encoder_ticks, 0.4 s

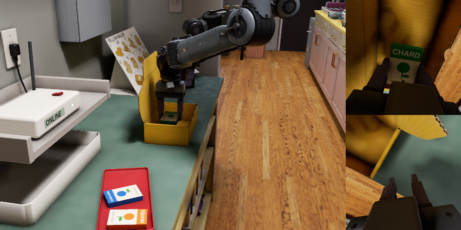R joints -19 12 -18 103 -7 -74 -17, 319 -175 944, 14 0 -99, 71 -70 10, 33. L joints 2 6 -39 76 -19 -73 -33, 328 44 881, 0 0 -100, -100 -2 0, 56. Torso joints 718. Base. Camera 62 1231 1350, 20 -91 -36, -98 -21 0
1837,2179,1843,3219,1964,1205,1851,33,2067,2114,1609,2911,1837,1221,1678,56,718,0,0,2048

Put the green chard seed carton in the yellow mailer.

1837,2179,1843,3219,1964,1205,1851,33,2123,2088,1563,2726,1877,1353,1667,52,718,0,0,2048
